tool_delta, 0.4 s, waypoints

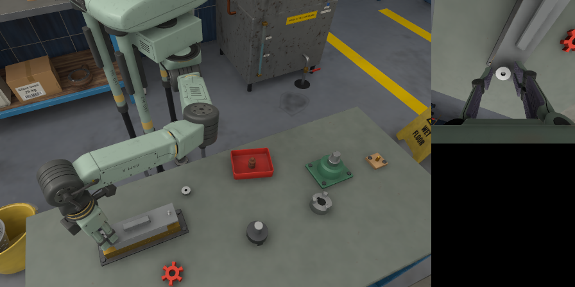R -308 714 302, 0 100 0, 78 0 -63, 42. Base. Camera 1670, -2 77 64, 100 2 0

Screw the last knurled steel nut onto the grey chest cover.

R508501481500500466504 B500499500
